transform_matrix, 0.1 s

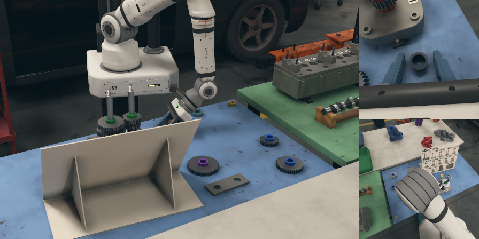R 379 102 16, 6 -74 -67, -100 -8 0, 45. Base. Camera 1887 -135 902, -86 18 -48, 19 98 2
matrix: 0.056 -0.997 0.058 0.379 -0.668 -0.081 -0.740 0.102 0.742 0.002 -0.671 0.016; gripper: 0.045
base: 0.000 0.000 0.000

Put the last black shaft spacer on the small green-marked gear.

matrix: 0.056 -0.997 0.059 0.379 -0.668 -0.081 -0.739 0.102 0.742 0.002 -0.671 0.016; gripper: 0.013
